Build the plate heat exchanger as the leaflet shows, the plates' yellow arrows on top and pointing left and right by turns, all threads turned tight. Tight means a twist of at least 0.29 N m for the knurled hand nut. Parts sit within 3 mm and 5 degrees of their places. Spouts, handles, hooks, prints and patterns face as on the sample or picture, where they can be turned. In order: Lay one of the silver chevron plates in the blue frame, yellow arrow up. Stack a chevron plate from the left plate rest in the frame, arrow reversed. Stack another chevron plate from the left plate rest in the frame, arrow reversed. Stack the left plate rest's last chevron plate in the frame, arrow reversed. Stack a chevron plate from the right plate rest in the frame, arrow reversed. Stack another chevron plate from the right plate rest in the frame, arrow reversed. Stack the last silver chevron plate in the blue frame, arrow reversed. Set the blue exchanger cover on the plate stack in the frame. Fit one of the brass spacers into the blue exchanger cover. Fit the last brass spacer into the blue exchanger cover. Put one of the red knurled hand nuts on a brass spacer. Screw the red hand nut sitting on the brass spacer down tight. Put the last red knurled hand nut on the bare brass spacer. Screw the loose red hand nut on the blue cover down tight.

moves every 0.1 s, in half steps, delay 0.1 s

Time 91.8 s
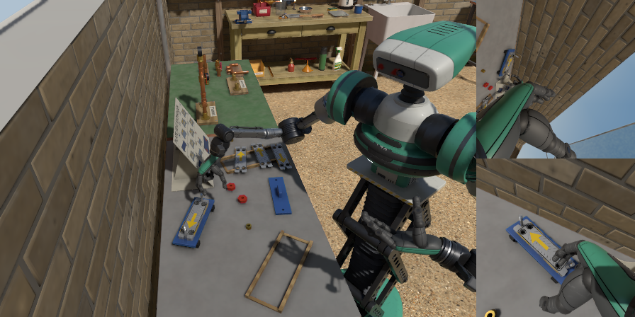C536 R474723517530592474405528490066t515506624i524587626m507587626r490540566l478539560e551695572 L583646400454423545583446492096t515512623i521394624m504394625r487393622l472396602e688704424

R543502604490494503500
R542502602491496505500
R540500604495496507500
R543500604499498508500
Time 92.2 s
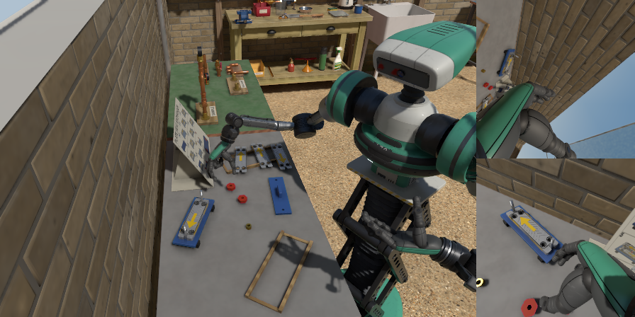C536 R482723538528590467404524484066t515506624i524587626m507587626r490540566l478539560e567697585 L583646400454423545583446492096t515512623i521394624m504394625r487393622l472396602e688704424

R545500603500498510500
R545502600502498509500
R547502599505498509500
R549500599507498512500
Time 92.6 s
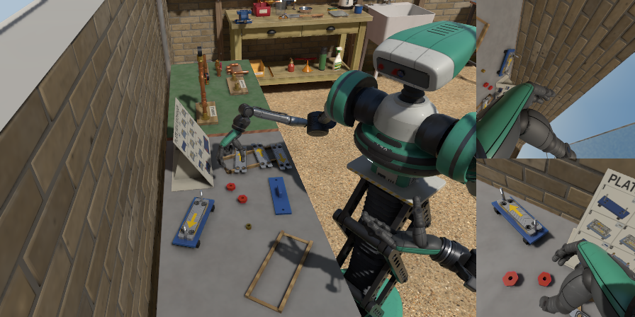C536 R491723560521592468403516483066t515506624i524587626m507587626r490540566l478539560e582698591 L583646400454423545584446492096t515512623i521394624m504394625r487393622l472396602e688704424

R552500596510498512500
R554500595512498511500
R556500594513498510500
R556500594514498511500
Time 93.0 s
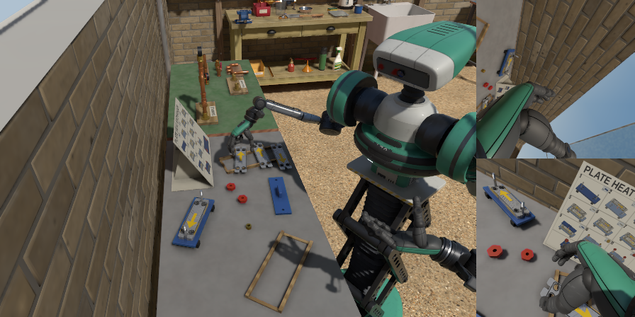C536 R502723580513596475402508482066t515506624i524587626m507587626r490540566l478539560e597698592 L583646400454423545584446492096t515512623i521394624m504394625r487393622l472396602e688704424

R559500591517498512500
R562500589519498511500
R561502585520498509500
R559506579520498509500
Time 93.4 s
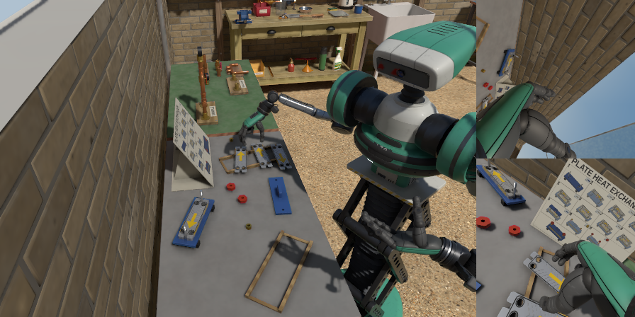C536 R514723600505599488402502481066t515506624i524587626m507587626r490540566l478539560e611696591 L583646400454423545584446492096t515512623i521394624m504394625r487393622l472396602e688704424

R549516563516498507500
R535528546512498506500
R520542528508498504500
R509552511
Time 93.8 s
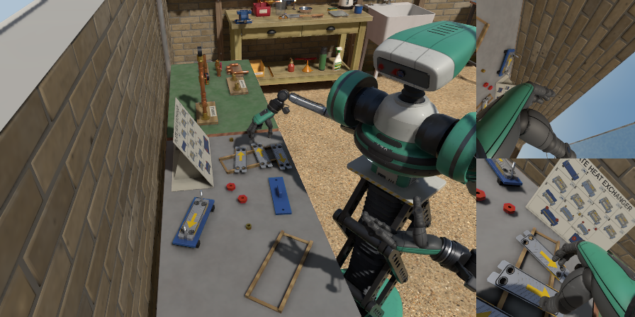C536 R523727612499600498402499480066t515506624i524587626m507587626r490540566l478539560e621695588 L584646400454423545584446492096t515512623i521394624m504394625r487393622l472396602e688704424

R503558503
R500558500
R499552498
R500544497
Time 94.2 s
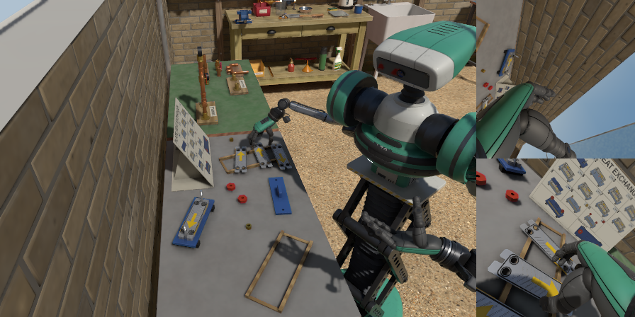C536 R524739613499600499402499480066t515506624i524587626m507587626r490540566l478539560e622697585 L583646400454423545583446492096t515512623i521394624m504394625r487393622l472396602e688704424

R500532500
R500520500
R500508500
hold
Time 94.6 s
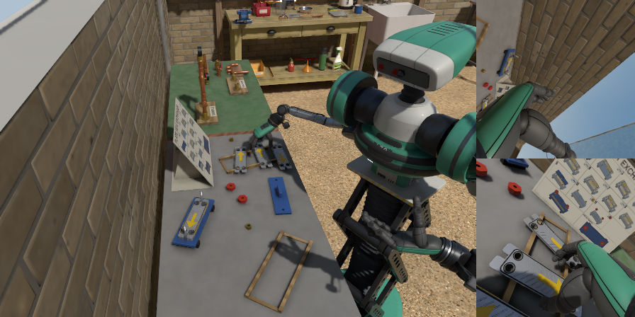C536 R524745613499600499402499480066t515506624i524587626m507587626r490540566l478539560e621699583 L583646400454423545583446492096t515512623i521394624m504394625r487393622l472396602e688704424

R500500500
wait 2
R500502500
R500506500
R500510500
R500514500
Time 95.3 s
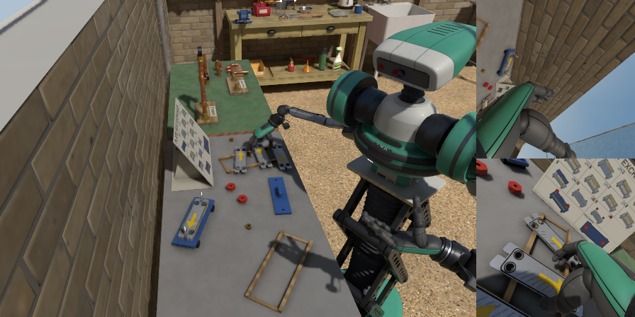C536 R524746613499600499402499480066t515506624i524587626m507587626r490540566l478539560e621699583 L583646400454423545583446492096t515512623i521394624m504394625r487393622l472396602e688704424

R500516500
R499518498
R499518498
R500516500
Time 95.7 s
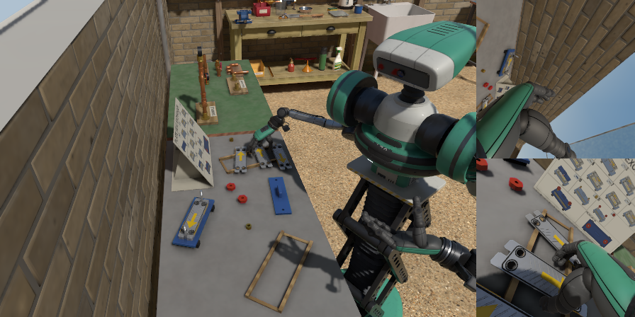C536 R524749613499600499402499480066t515506624i524587626m507587626r490540566l478539560e621700582 L583646400454423545583446492096t515512623i521394624m504394625r487393622l472396602e688704424

R498510501
R498506501
hold
hold
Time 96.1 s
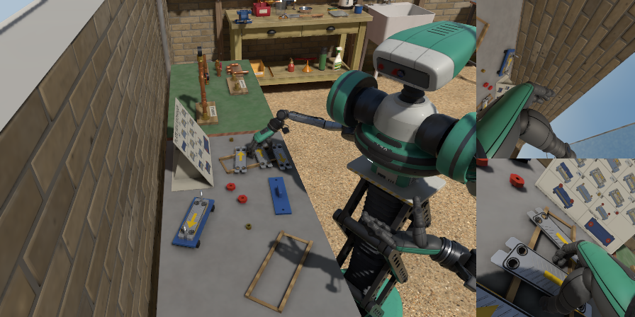C536 R524752613499600499402499480066t515506624i524587626m507587626r490540566l478539560e620700582 L583646400454423545583446492096t515512623i521394624m504394625r487393622l472396602e688704424

hold
Rt500505500i500496500m500495500
hold
Rt500505500i500496500m500495500
Rt500505500i500496500m500495500
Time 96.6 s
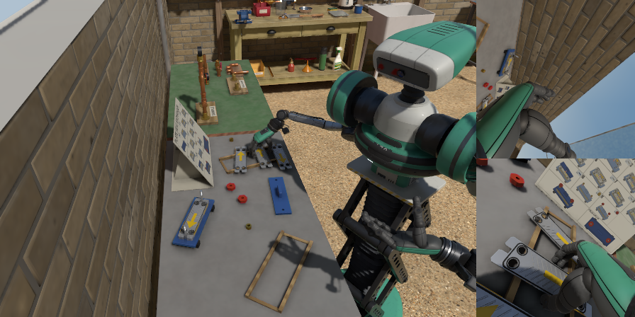C536 R524752613499600499402499480058t515510624i524583626m507583626r490540566l478539560e620700582 L583646400454423545583446492096t515512623i521394624m504394625r487393622l472396602e688704424

Ri500495500m500494500
Rt500499500m500499500
Rt499500500i500500499m500499500
Rt500506500i500499500m500497499r500500499
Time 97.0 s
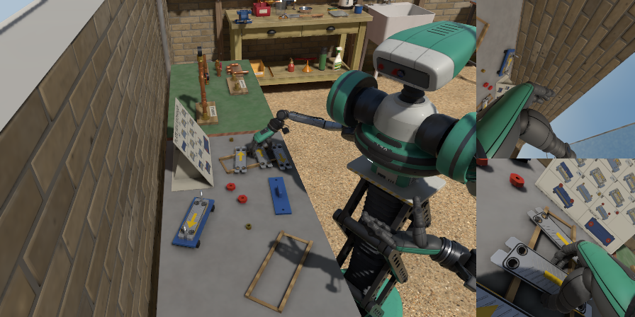C536 R524752613499600499402499480054t515510624i524580626m507580626r490540566l478539560e620700582 L583646400454423545583446492096t515512623i521394624m504394625r487393622l472396602e688704424

Rt501511500i500497500m500495499r500500497l501500498
Rt501513499i500495500m499494499
Rr500500497l501500497
Rt501512498i499493499m500493498r500500497
Rm500492498r500500497l501500498
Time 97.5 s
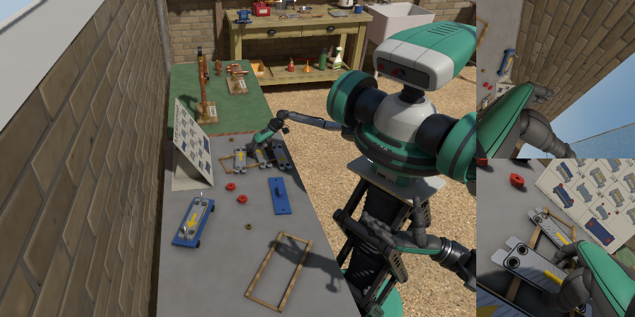C536 R524752613499600499402499480052t515513625i524580626m506580626r490540564l479540558e620700582 L583646400454423545583446492096t515512623i521394624m504394625r487393622l472396602e688704424

Rr500500497l500500498
hold
R500494500t500513499i500495500m500494499r500501497l500500498
R502488499
R502472499r500501498l500501498
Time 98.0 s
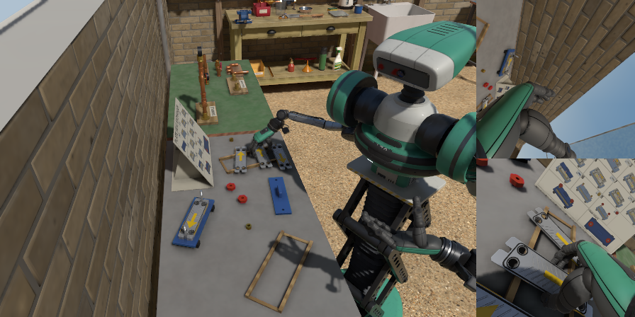C536 R524751613499600499402499480052t515512624i524579625m506579625r490540559l479540554e620700582 L583646400454423545583446492096t515512623i521394624m504394625r487393622l472396602e688704424

R500456500
R500440500
R500430500i499494499r500501499l500501499e503488513
R499424498e500488516
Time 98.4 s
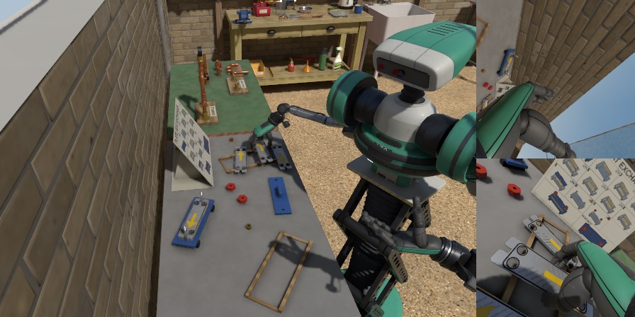C536 R524741613499600499402499480052t515513624i524579626m506579625r490541557l478541552e621698584 L583646400454423545583446492096t515512623i521394624m504394625r487393622l472396602e688704424

R497424497e498486517
R491434486r499501499l500501499
R480446470500502500500
R467464447500506500500
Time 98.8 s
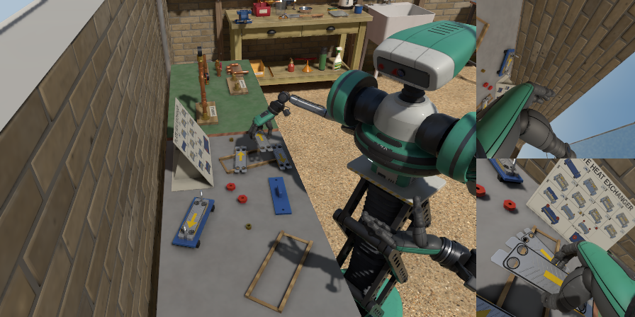C536 R523728612499600499402499480052t515513624i523579625m506579625r490542556l478542551e621696587 L583646400454423545584446492096t515512623i521394624m504394625r487393622l472396602e688704425

R454480427500508500500
R445490413500510500500
R441496409500510500500
R442498406500510500500
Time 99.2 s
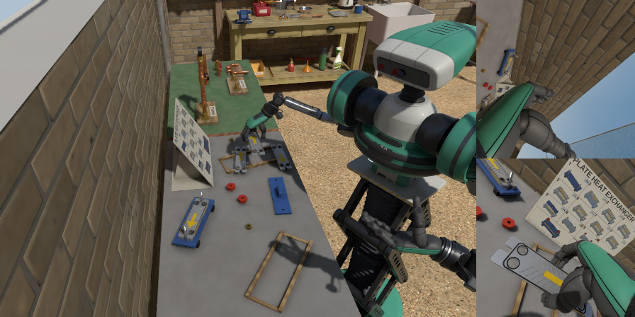C536 R514723598499600500401499485052t515513624i523579625m506579625r490542556l478542551e616698587 L583646400454423545583446492096t515512623i521394624m504394625r487393622l472396602e688704425

R440500404500510500500
R440500404498510501500
R442498406498510501500
R442498406500510500500
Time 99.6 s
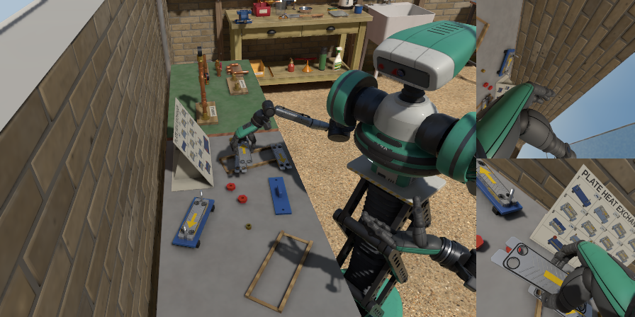C536 R501724576499600499400499493052t515513624i523579625m506579625r490542556l478542551e605702585 L583646400454423545583446492096t515512623i521394624m504394625r487393622l472396602e688704425

R442498406500510500500
R442500406498510501500
R442498406498510501500
R442498406500510500500
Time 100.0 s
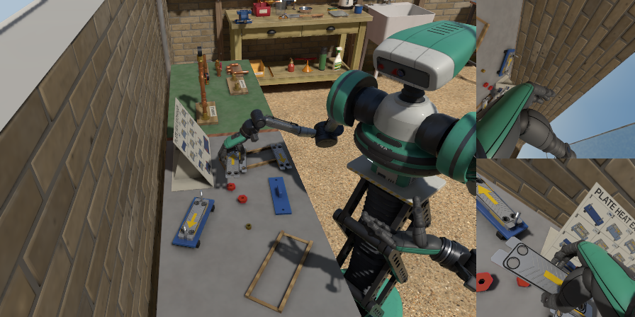C536 R488724556499600499400499501052t515513624i523579625m506579625r490542556l478542551e590706581 L583646400454423545583445492096t515512623i521394624m504394625r487393622l472396602e688704425

R442498406501510502500
R442500406501510502500
R442500406498510501500
R442498406498510501500
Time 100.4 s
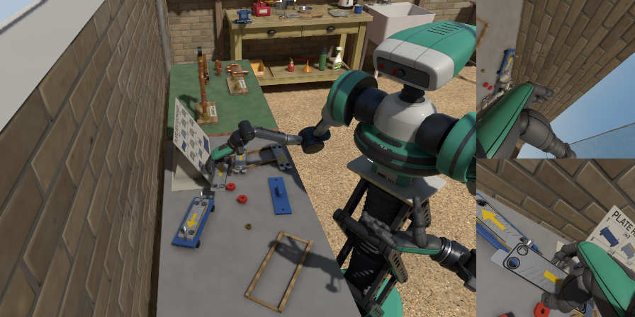C536 R476724537499600500400499508052t515513624i523579625m506579625r490542556l478542551e573707572 L583646400454423545583445492096t515512623i521394624m504394625r487393622l472396602e688704425

R442498406498510501500
R442498406500510500500
R442500406500510500500
R445502410498508501500
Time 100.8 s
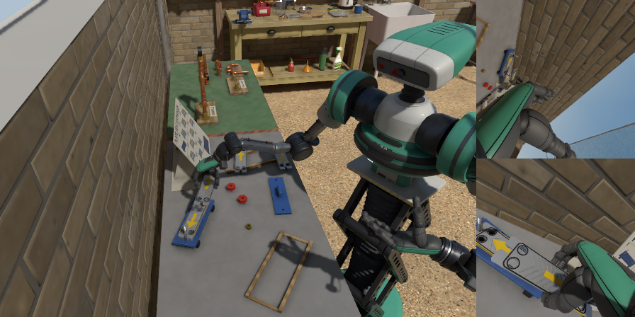C536 R464724517500600500401500516052t515513624i523579625m506579625r490542556l478542551e558705557 L583646400454423545583445492096t515512623i521394624m504394625r487393622l472396602e688704425

R452508418498508501500
R460516435498506501500
R472522453498504501500
R487526474
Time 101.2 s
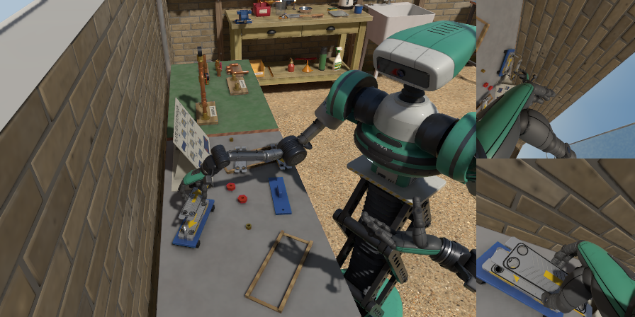C536 R454726502500600500402500521052t515513624i523579625m506579625r490542556l478542551e548700542 L583646400454423545583445492096t515512623i521394624m504394625r487393622l472396602e688704425

R495522491
R500514497
hold
hold
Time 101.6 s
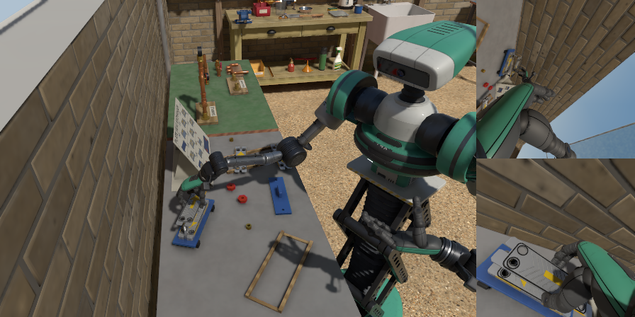C536 R453730499499600499402499522052t515513624i523579625m506579625r490542556l478542551e547699539 L583646400454423545583446492096t515512623i521394624m504394625r487393622l472396602e688704425

hold
R500502500500502500500
R500504503
R500506503
R500506503
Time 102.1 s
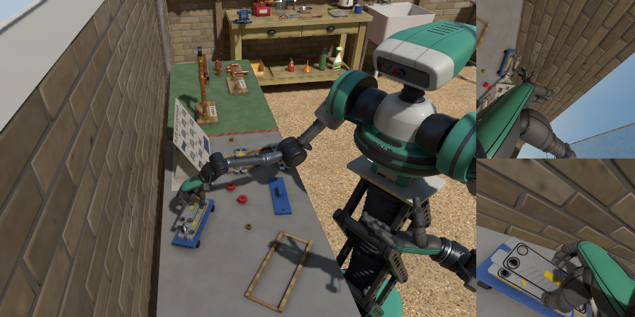C536 R453730499499600499403499522052t515513624i523579625m506579625r490542556l478542551e548699539 L583646400454423545583446492096t515512623i521394624m504394625r487393622l472396602e688704425

R500506500
R500504500
R502506499
R500506500
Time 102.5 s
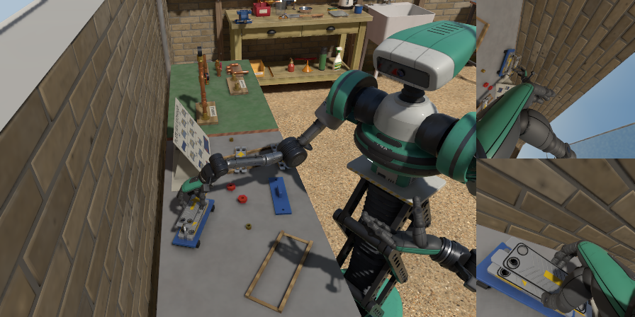C536 R453732500499600499403499522052t515513624i523579625m506579625r490542556l478542551e548700539 L583646400454423545583446492096t515512623i521394624m504394625r487393622l472396602e688704425

R500508500
R500506500
hold
hold
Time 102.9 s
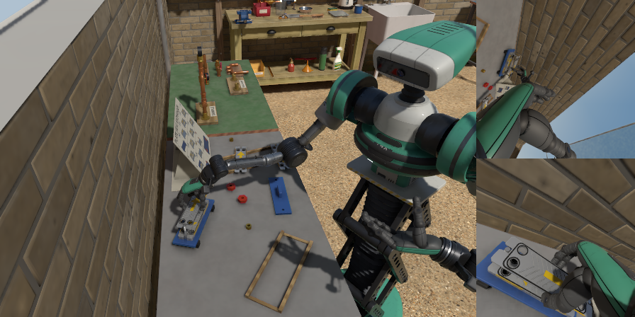C536 R453733500499600499403499522052t515513624i523579625m506579625r490542556l478542551e548700539 L583646400454423545583446492096t515512623i521394624m504394625r487393622l472396602e688704425

hold
R500508500
R500518500
R500530500
R500538500
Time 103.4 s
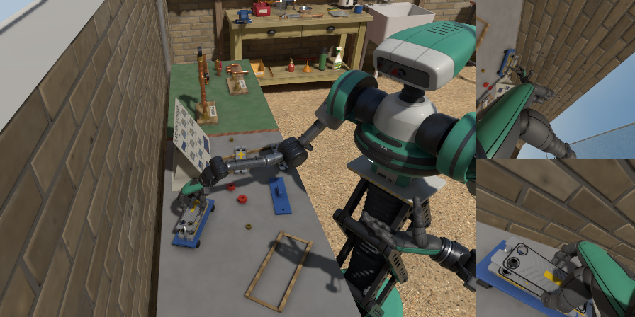C536 R453735500499600499403500523052t515513624i523579625m506579625r490542556l478542551e548700539 L583646400454423545583446492096t515512623i521394624m504394625r487393622l472396602e688704425

R501538502
R500532500
R500522500
R500512500
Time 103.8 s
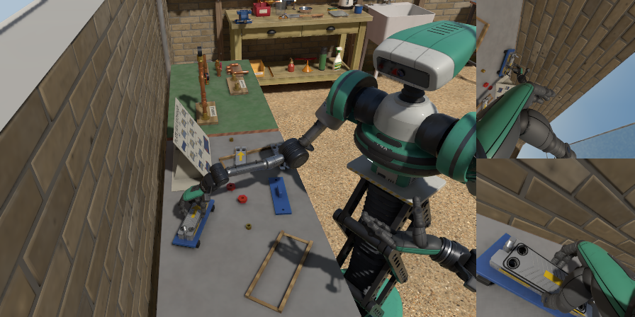C536 R453743500499600499403500522052t515513624i523579625m506579625r490542556l478542551e550701539 L583646400454423545583446492096t515512623i521394624m504394625r487393622l472396602e688704425

R500506500
hold
hold
Rt500509499i500496499m500495499r500501500
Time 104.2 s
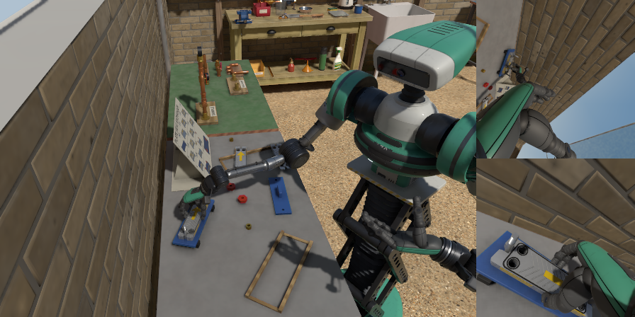C536 R453744500499600499403499523052t515513624i523579625m506579625r490542556l478542551e550701539 L583646400454423545583446492096t515512623i521394624m504394625r487393622l472396602e688704425

Rt500503500i500499500m500498500
Rt500499500i500501500m500501500r500499500
Rt500499500i500501500r500499500
Rt500498500i500502500m500502500
Rt500498500i500503500m500503500
Rt500495500i500506500m500506500r500500501l500499501
Rt500496500m500506500r500499504l501497503
Rr500499507l500499503
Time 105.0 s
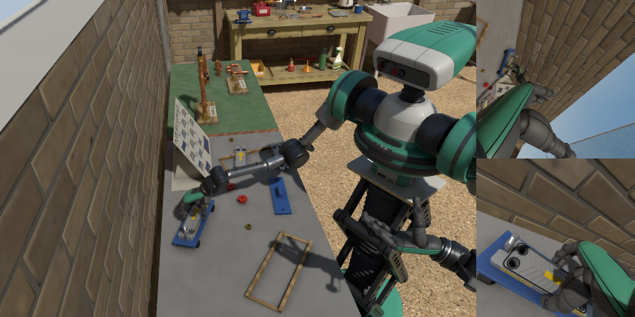C536 R453745500499600499403499523062t515508624i523585625m507585626r490542556l478542551e550701539 L583646400454423545583446492096t515512623i521394624m504394625r487393622l472396602e688704425

Rr500499506l501499505
Ri500501500r500500504l501499504
Rr500499503l500500503
Rr500500502l500500502
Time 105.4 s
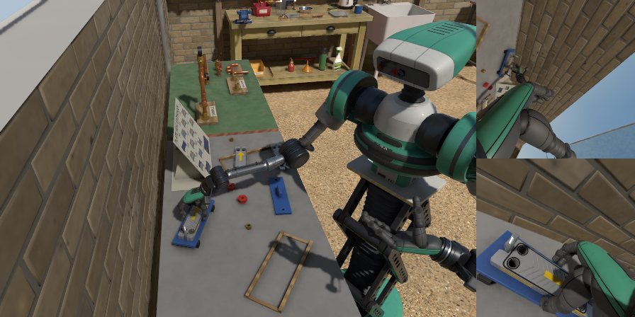C536 R453745500499600499403499523066t515506624i523587625m507587626r490540564l478539557e550701539 L583646400454423545583446492096t515512623i521394624m504394625r487393622l472396602e688704425

Rr500500502l500500502
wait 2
R501498502
R501490502
R500480500
R500462500
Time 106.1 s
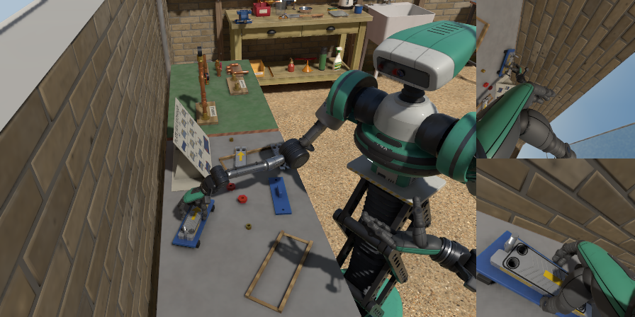C536 R453744500499600499403499523067t515506624i523587625m507587626r490540566l478539559e550701539 L583646400454423545583446492096t515512623i521394624m504394625r487393622l472396602e688704425

R498446501
R499434506
R502432512
R507442528500498500500
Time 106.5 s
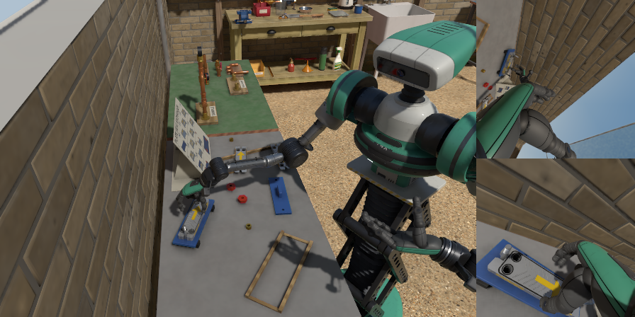C536 R453736500499600499403499523067t515506624i523587625m507587626r490540566l478539559e549700539 L583646400454423545583446492096t515512623i521394624m504394625r487393622l472396602e688704425

R512456550500496500500e503504542
R520474576500494500500e516512564
R526488595500494500500
R533498604502494499500
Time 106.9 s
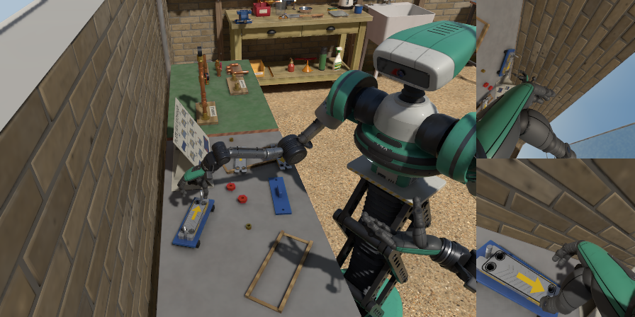C536 R455724510499600499402499520067t515506624i523587625m507587626r490540566l478539559e550701547 L583646399454423545583446492096t515512623i521394624m504394625r487393622l472396602e688704425

R539500605502492499500
R543498604500492500500
R546500602500492500500
R549500602502492499500
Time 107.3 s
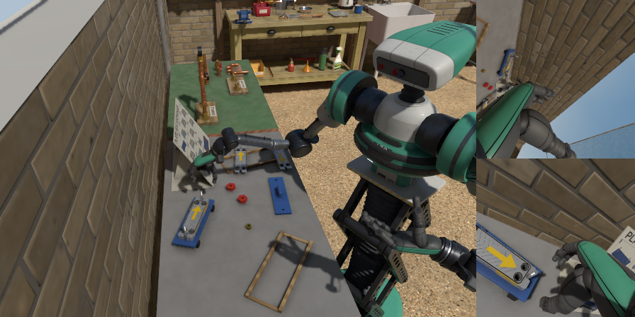C536 R463724531498600499401498515067t515506624i523587625m507587626r490540566l478539559e559704564 L583646400454423545583446492096t515512623i521394624m504394625r487393622l472396602e688704425

R552500599502492499500
R558500597500494497500
R561500595499494498500
R564500592500492500500
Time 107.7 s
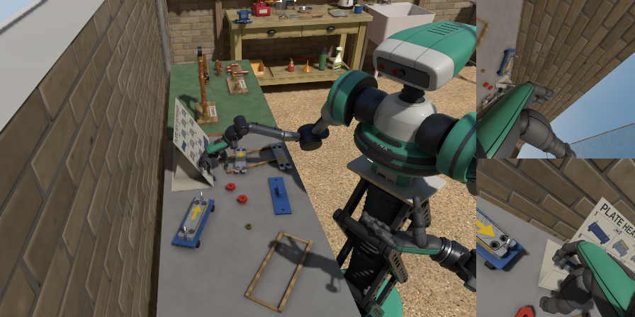C536 R474724552499600500400499509067t515506624i523587625m507587626r490540566l478539559e573705576 L583646400454423545583446492096t515512623i521394624m504394625r487393622l472396602e688704425

R567500590502492499500
R572500586502492499500
R575500583502492499500
R577502582500494500500
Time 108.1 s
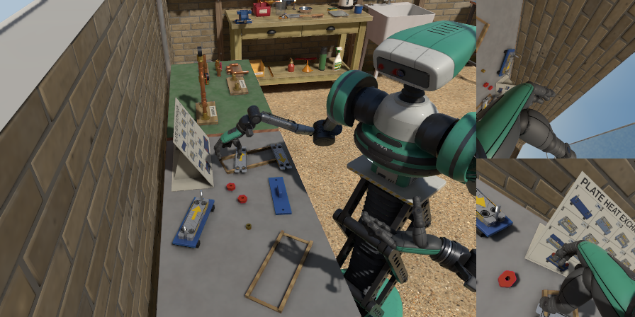C536 R488723571498600500400499504067t515506624i523587625m507587626r490540566l478539559e591705583 L583646400454423545583446492096t515512623i521394624m504394625r487393622l472396602e688704425

R580502579499494498500
R585500576500492497500
R586500572502492499500
R589500569500492500500
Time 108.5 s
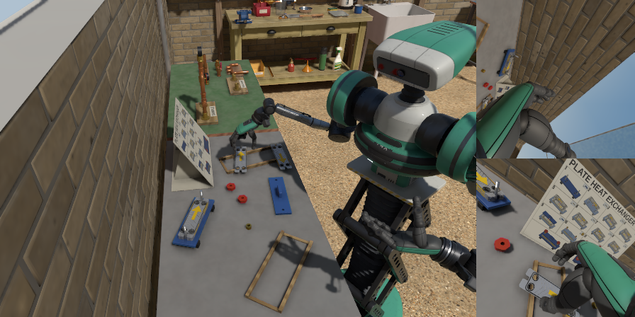C536 R505723588499600500400499498067t515506624i523587625m507587626r490540566l478539559e608702585 L583646400454423545584446492096t515512623i521394624m504394625r487393622l472396602e688704425

R590500566499492498500
R593500564500492497500
R595502560502492499500
R595502554500492500500
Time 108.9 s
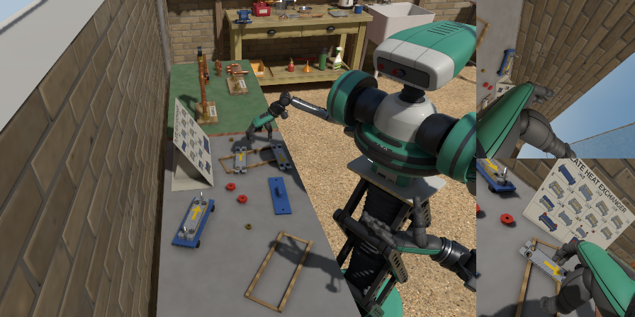C536 R524723601499600500400499493067t515506624i523587625m507587626r490540566l478539559e625697583 L583646400454423545584446492096t515512623i521394624m504394625r487393622l472396602e688704425

R590506548499492498500e571450492
R576516539499492498500e566436506
R558526530e554436510
R534542516500498500500e533458506
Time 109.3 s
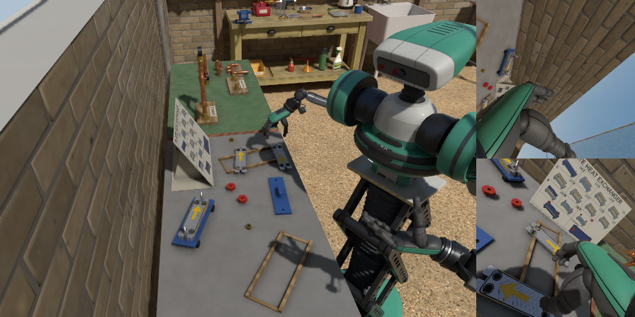C536 R540724611499600500401499487067t515506624i523587625m507587626r490540566l478539559e640687581 L583646400454423545584446492096t515512623i521394624m504394625r487393622l472396602e688704425

R516552507500498500500e516472507
R504558502e507476515
R500558500e502472522
R500554500e499478521
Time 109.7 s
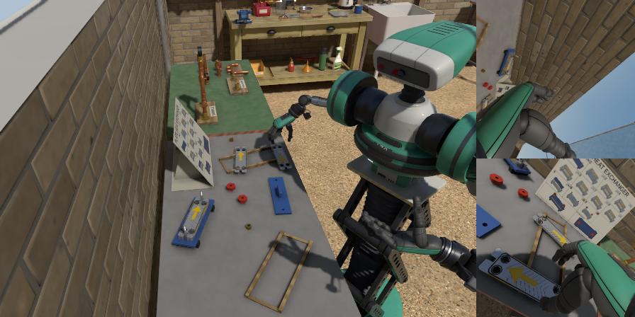C536 R547733614499600499401499485067t515506624i523587625m507587626r490540566l478539559e644680583 L583646400454423545584446492096t515512623i521394624m504394625r487393622l472396602e688704424

R500546500e497482518
R500534500
R500520500
hold
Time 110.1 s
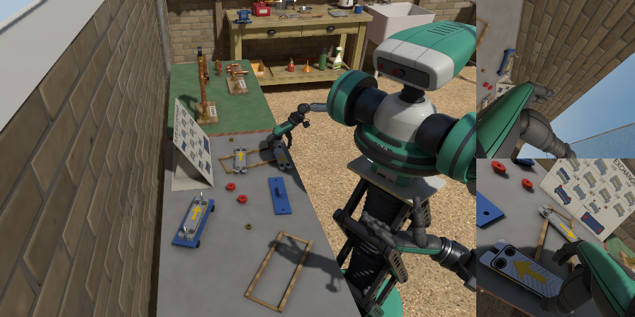C536 R547744614499600499401499485067t515506624i523587625m507587626r490540566l478539559e644676586 L583646400454423545584446492096t515512623i521394624m504394625r487393622l472396602e688704424

hold
hold
Re499510493
Re495534475
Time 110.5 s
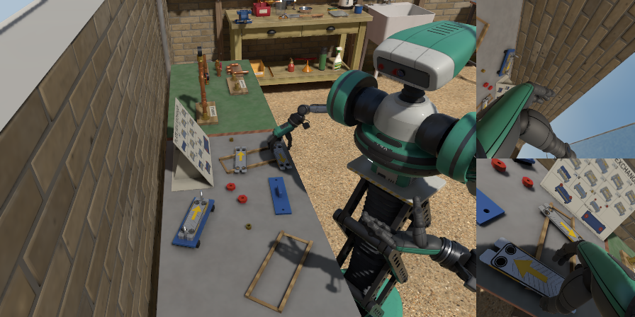C536 R547745614499600499401499485067t515506624i523587625m507587626r490540566l478539559e644677586 L583646400454423545583446492096t515512623i521394624m504394625r487393622l472396602e688704425

R499500498e490552462
Re486558457
Re482556458
Re481546464
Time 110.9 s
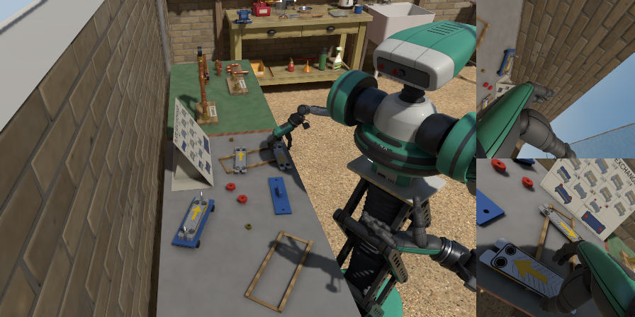C536 R547745614498600499401498485067t515506624i523587625m507587626r490540566l478539559e642686579 L583646400454423545583446492096t515512623i521394624m504394625r487393622l472396602e688704425

hold
hold
hold
hold
R500502500
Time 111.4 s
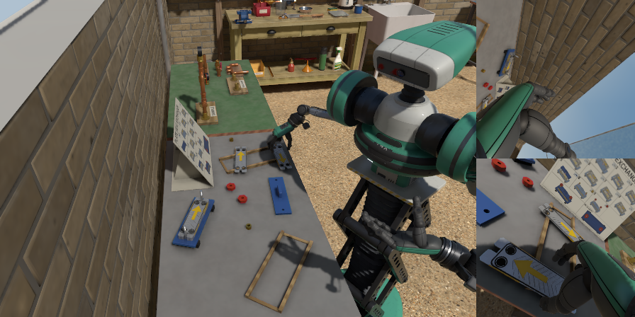C536 R547745614499600499401499485067t515506624i523587625m507587626r490540566l478539559e640691575 L583646400454423545583446492096t515512623i521394624m504394625r487393622l472396602e688704425

R500504500e503492507
R500510500e504488512
R500514500e504488512
R500518500e503490510
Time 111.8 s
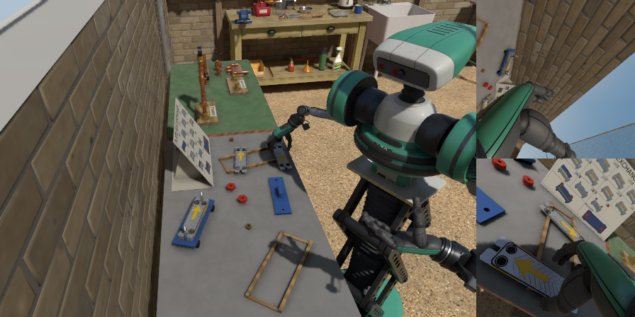C536 R547747614499600499401499485067t515506624i523587625m507587626r490540566l478539559e640690576 L583646400454423545583446492096t515512623i521394624m504394625r487393622l472396602e688704425

R500518500e502490512
R500518500e500490510
R500514500e500490510
R500510500e502488512
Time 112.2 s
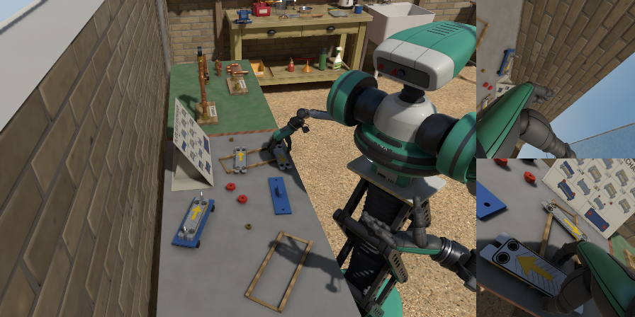C536 R547750614499600499401499485067t515506624i523587625m507587626r490540566l478539559e641688578 L583646400454423545584446492096t515512623i521394624m504394625r487393622l472396602e688704424

R500506500e503488510
Re502494506
hold
R500500500
